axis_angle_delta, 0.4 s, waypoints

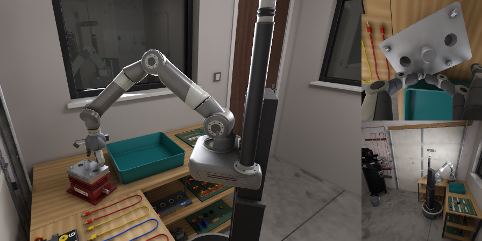R 666 55 153, 0 0 -100, 75 -67 0, 13, tips 0 -20 158, 30 117 163, 0 17 160, -30 118 163. Base. Camera 9 858 753, 24 -90 -35, -97 -25 0

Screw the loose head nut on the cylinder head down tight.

rotation: 0.00 0.01 1.00 44.6; gripper: 0.3; thumb: 0.0 0.4 0.0; index: 0.0 0.7 -0.6; middle: 0.0 -0.7 0.0; ring: 0.0 0.7 -0.6
base: 0.0 0.0 0.0
